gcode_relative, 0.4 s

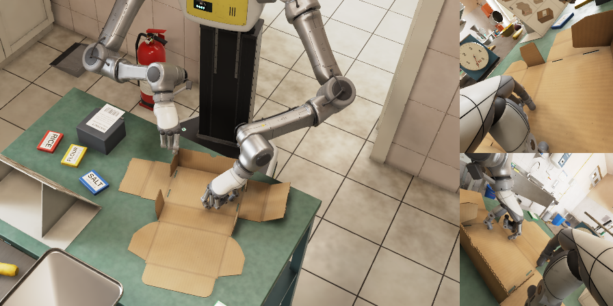R 596 11 928, 18 9 -98, 87 44 21, 22, tips 15 24 122, 17 77 123, 6 47 80, -11 43 72. L 687 194 833, 1 0 -100, -69 73 0, 38, tips 13 -13 127, 16 -88 129, 6 -47 80, -11 -43 71. Base. Camera 1778 467 2362, -64 -15 -75, -28 96 5

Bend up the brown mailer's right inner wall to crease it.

T1 G91 G1 X43.2 Y-76.7 Z-20.3 A0.7 B3.5 C10.4 S21.8
T2 G91 G1 X0.2 Y-0.7 Z0.0 A0.0 B0.0 C0.0 S23.1
